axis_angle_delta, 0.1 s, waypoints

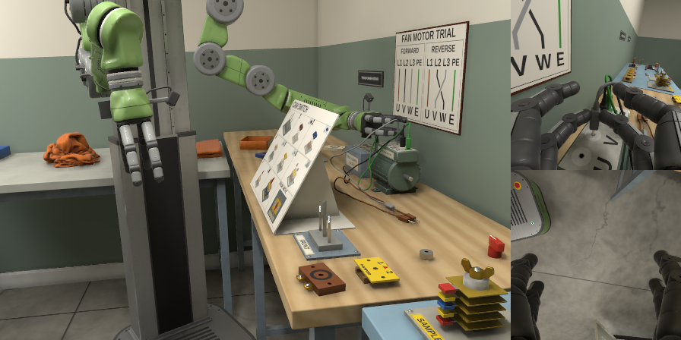R 554 -259 195, 8 6 -100, 98 -20 7, 126, tips 18 -74 147, 18 74 147, -18 74 147, -18 -74 147. L 492 517 183, 100 -7 0, -7 -100 6, 36, tips 18 26 146, 18 -26 147, -18 -12 146, -18 11 145. Base. Camera 1325 -500 381, -82 52 -24, 54 84 -4

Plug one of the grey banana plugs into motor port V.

right position: 0.0 0.0 0.0; rotation: 0.20 -0.98 0.05 0.1; ring: 0.0 0.0 0.0
left position: 0.0 0.0 -0.8; rotation: 0.70 -0.42 -0.57 0.4; gripper: 3.6; thumb: 0.0 0.0 0.0; index: 0.0 0.0 0.0; middle: 0.0 1.6 -0.7; ring: 0.0 -1.6 -0.8
base: 0.0 0.0 0.0
